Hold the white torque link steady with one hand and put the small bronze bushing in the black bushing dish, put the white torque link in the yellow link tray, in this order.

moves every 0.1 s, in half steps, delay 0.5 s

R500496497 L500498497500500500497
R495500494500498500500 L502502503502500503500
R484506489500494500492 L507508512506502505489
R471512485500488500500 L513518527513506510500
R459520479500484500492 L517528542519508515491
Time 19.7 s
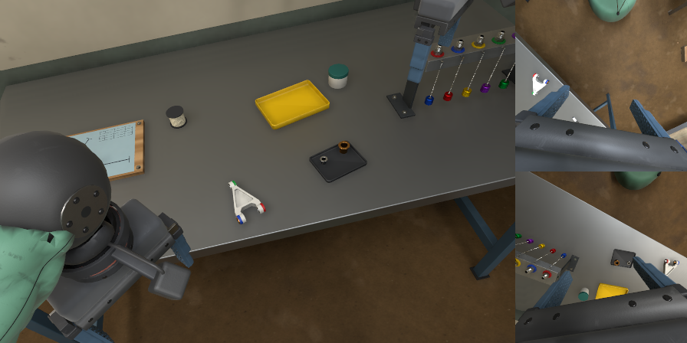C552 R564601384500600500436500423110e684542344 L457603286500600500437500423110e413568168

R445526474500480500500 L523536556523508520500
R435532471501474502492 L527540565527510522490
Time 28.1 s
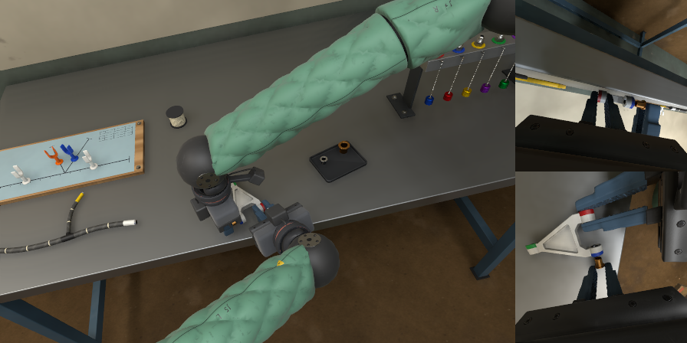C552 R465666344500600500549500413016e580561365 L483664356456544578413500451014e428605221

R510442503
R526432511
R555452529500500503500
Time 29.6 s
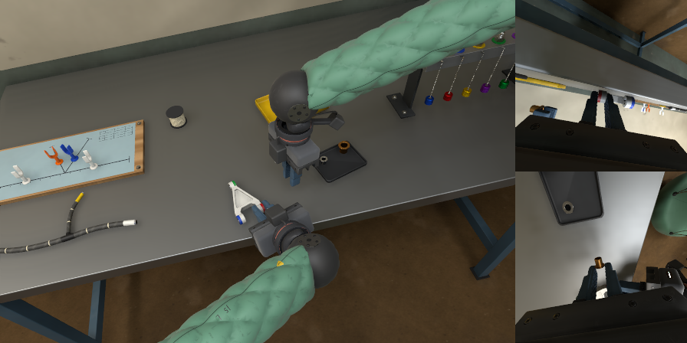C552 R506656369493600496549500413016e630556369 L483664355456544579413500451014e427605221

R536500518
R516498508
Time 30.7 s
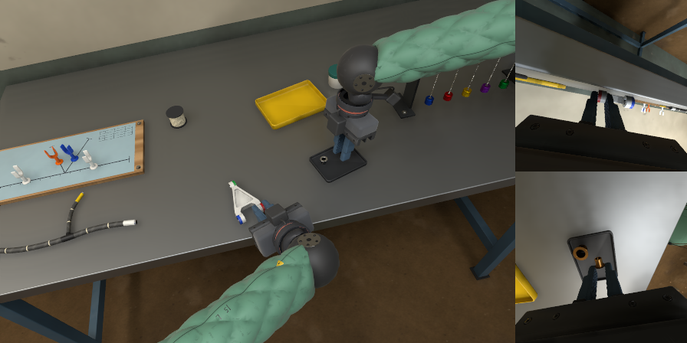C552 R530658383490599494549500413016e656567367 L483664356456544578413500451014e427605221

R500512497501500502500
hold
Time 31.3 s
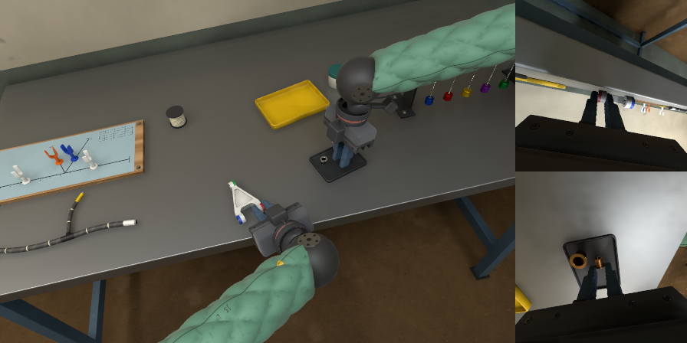C552 R530665383490599494549500413016e654568368 L483664356456544578413500451014e427605221

hold
hold
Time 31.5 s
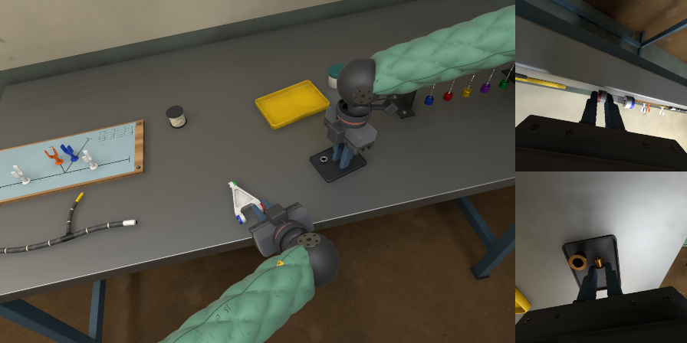C552 R530665383489599494549500413016e655568368 L483664356456544578413500451014e427605221

R500494497
R500484497
R498470497e490500503
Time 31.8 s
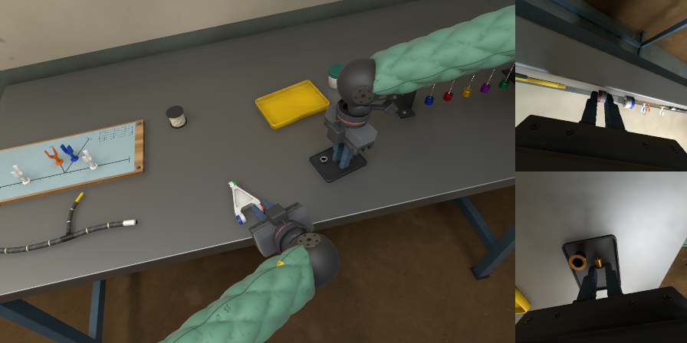C552 R530665383489599494549500413019e655568368 L483664356456544578413500451014e427605221

R486456491
R468452482500500497500
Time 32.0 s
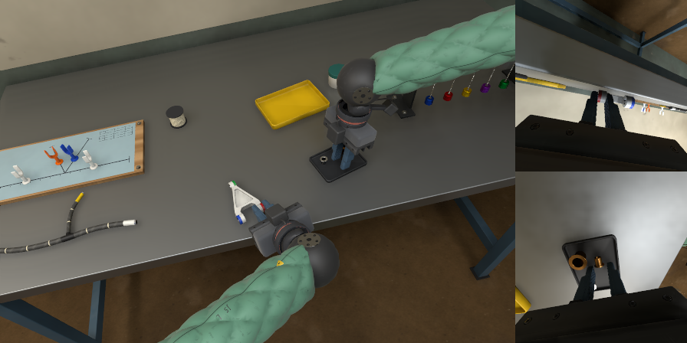C552 R530665383489599494549500413023e655568368 L483664356456544578413500451014e427605221

R438464469502500496500
R413482459504500495497
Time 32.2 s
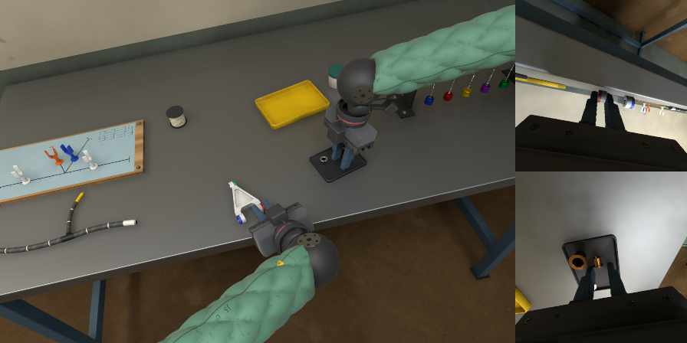C552 R530664383489599494549500413023e655568368 L483664356456544578413500451014e427605221

R402494454504500495500
R403496456504500495496e372474505
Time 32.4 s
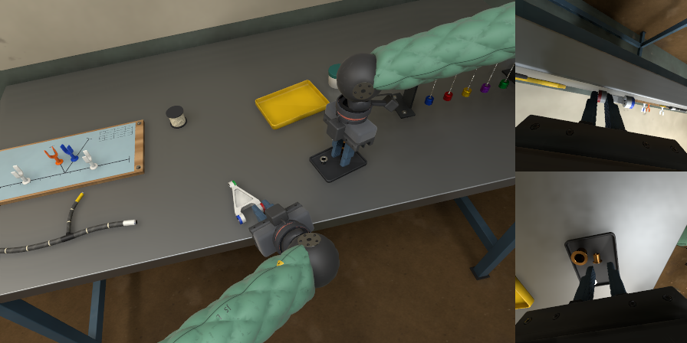C552 R529662383489599494549500413023e655568368 L483664356456544578413500451014e427605221

R405494455504500495500
R408494455504500495500
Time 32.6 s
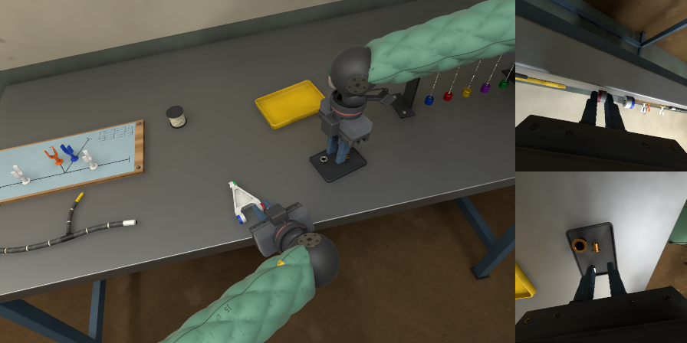C552 R523656380491599495549500413023e648563368 L483664355456544578413500451014e427605221

R403496453502500496500
R408500455502500496500
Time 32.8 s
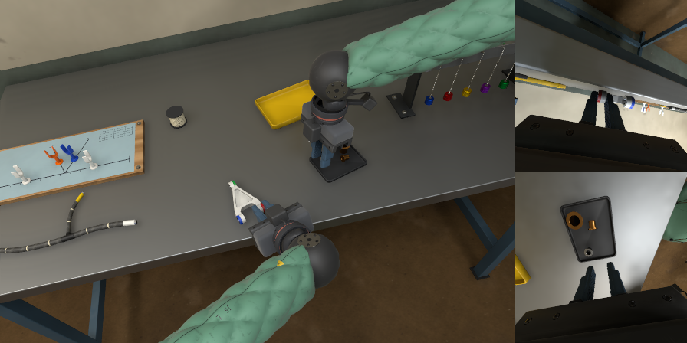C552 R512656375493600496549500413020e635557369 L483664356456544578413500451014e427605221

R416506459503500498500
R429506466503500498497
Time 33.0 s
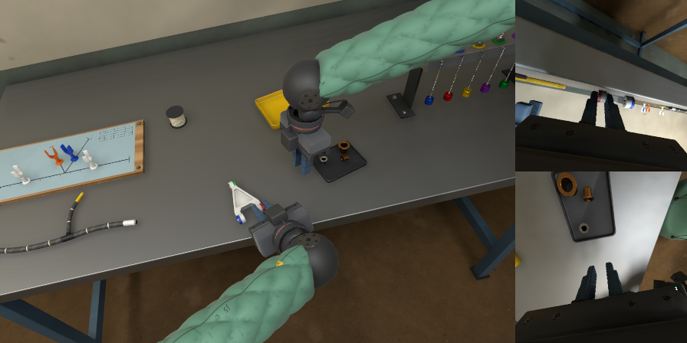C552 R502656371495600497549500413019e624554368 L483664356456544578413500451014e427605221

R452506477503500498500
R471502485
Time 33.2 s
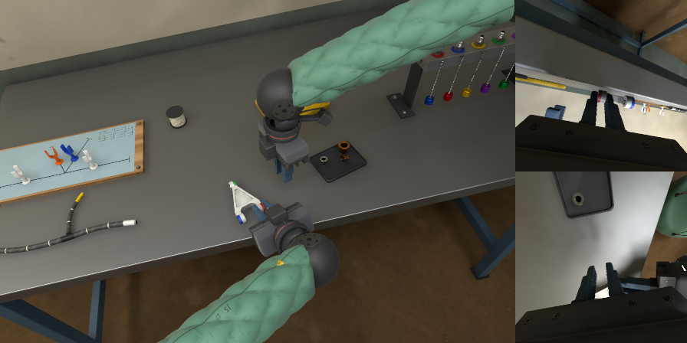C552 R492656367497600498549500413019e611552367 L483664356456544578413500451014e427605221

R487500490
hold
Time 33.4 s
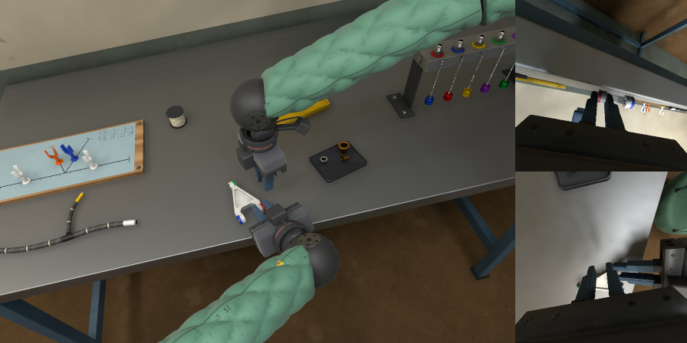C552 R482657362499600499549500413019e600550365 L483664355456544578413500451014e427605221

R500496497
hold
